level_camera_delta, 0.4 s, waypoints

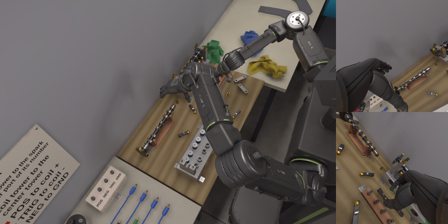R 122 983 801, 1 100 -1, -96 1 28, 14, tips 12 21 105, 12 59 105, 5 36 62, -9 34 55, -18 32 50. L -41 734 555, 0 100 0, 89 0 -46, 81, tips 13 10 103, 18 -89 104, 3 -90 105, -11 -90 102, -24 -88 86. Base. Camera 1108, -8 83 55, 99 10 0

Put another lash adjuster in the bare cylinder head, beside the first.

R502544519501500500499t500501500i500500500m500500500r500500500l500500499 L500500500 B500500500
